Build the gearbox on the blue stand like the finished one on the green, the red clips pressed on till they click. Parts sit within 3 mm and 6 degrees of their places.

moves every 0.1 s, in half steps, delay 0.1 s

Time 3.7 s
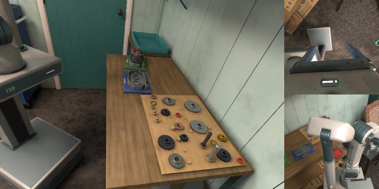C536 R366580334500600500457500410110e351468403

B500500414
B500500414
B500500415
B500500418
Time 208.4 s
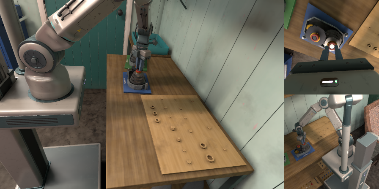C536 R511609456500600500566500425020e491498388

R500504500
R500508500
R500514500
R500518500
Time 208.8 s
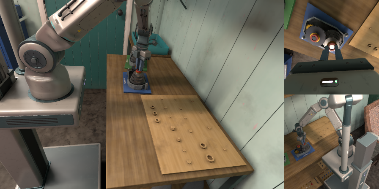C536 R511610456500600500566500425020e491499388

R498522499
R498532499
R498536499
hold
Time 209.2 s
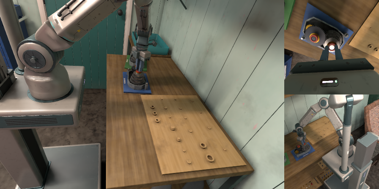C536 R511611456501600500566499425020e492499389

hold
R500516500
R500498500
R500494500
R500494500500500500518
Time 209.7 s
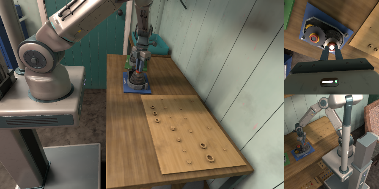C536 R511610456500600500566500425020e491499388

hold
hold
hold
R501502498
R501508498
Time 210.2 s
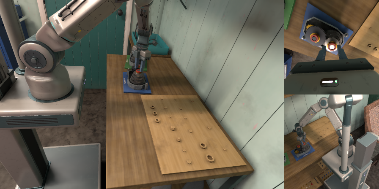C536 R511610456500600500566500425038e491499388

R501514498
R500512500
hold
R500500500
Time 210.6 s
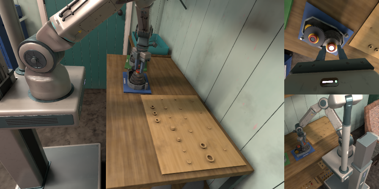C536 R512612455500600500566500425038e492500388

R500498500500500500463
hold
R500500500
hold
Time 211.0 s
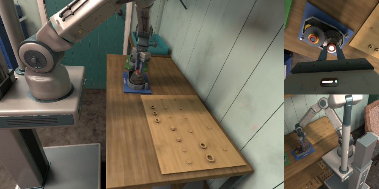C536 R512612455500600500566500425029e492500389

hold
R500498500
R500494500
hold
hold
R500494500500500500510
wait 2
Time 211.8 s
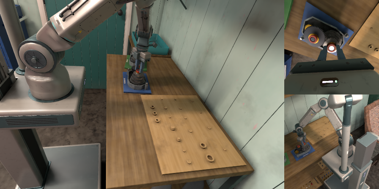C536 R512611456500600500566500425039e492500388

R501500498
hold
hold
hold
R492478492
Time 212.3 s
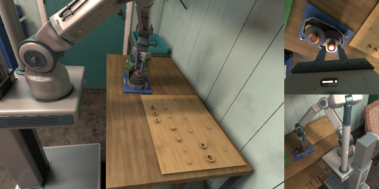C536 R512611455500600500566500425039e492500388

R483452484500500500540e467462480
R470430472500500500540
R460422466500500500540
R459420463500500500540e448454443
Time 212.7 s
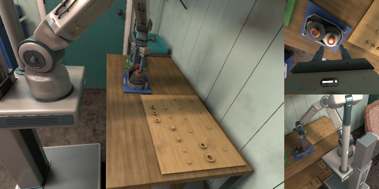C536 R507600451500600500566500425079e483490382

R461424464500500500532e461468438
R469440472e476482444
R478460480e487492460
R489480491e497500477
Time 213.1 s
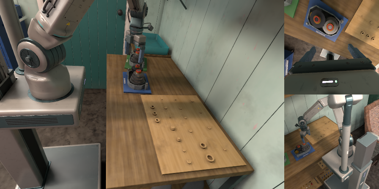C536 R499585445501600500566500425110e476485370

Re501502492
hold
hold
hold
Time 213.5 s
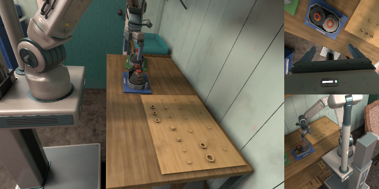C536 R498584444500600500566500425110e476485369

hold
hold
hold
hold
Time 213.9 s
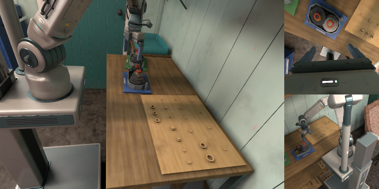C536 R498584444500600500566500425110e476485369

hold
hold
hold
hold
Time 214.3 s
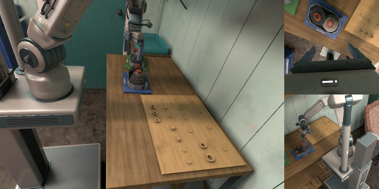C536 R498584444500600500566500425110e476485369

done
